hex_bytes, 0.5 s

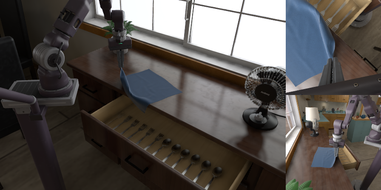R -114 592 1136, 0 100 -1, -96 -1 -26, 2. Camera 856, 0 57 82, 100 0 0

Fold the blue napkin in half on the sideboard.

72047E604810801468FFF
